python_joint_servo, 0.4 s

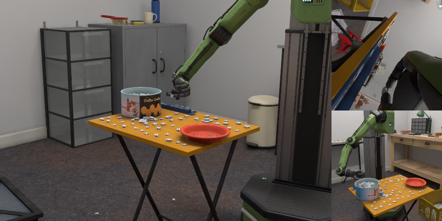R joints -28 45 35 87 -46, 235 -536 64, 96 -26 -10, 26 97 3, 3, tips 18 33 107, 18 59 108, 7 44 67, -10 42 59. Torso joints 620. Base. Camera 1870 223 444, -87 -42 -24, -43 90 1
arm.servo_j([-0.487, 0.788, 0.605, 1.525, -0.809])
arm.gripper.move(0.003)
arm.move_thumb(0.018, 0.033, 0.107)
arm.move_index(0.018, 0.059, 0.108)
arm.move_middle(0.007, 0.044, 0.067)
arm.move_ring(-0.010, 0.042, 0.059)
torso.move(0.620)
base.move(0.000, 0.000, 0.000)

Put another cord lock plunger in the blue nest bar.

arm.servo_j([-0.492, 0.791, 0.610, 1.526, -0.808])
arm.gripper.move(0.000)
arm.move_thumb(0.018, 0.035, 0.105)
arm.move_index(0.018, 0.056, 0.106)
torso.move(0.593)
